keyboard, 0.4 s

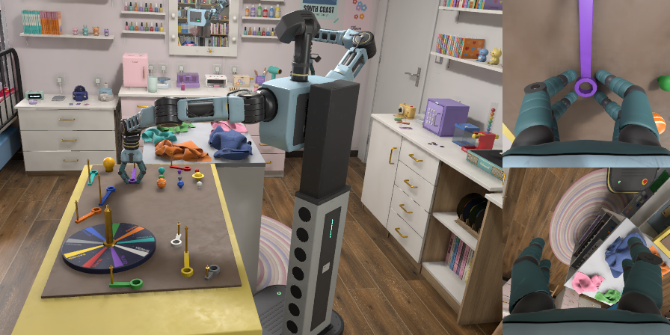R 266 394 2227, 0 100 0, -68 0 -73, 112, tips 19 -66 131, 19 66 131, -19 66 131, -19 -66 131. L -442 743 1743, 0 100 0, 99 0 17, 26, tips 18 21 131, 19 -21 131, -19 -21 131, -19 21 131. Base. Camera 766, 2 36 93, 100 -5 0

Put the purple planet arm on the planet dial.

L> x15 thumb 0 -4 0 index 0 4 0 middle 0 3 0 ring 0 -5 0
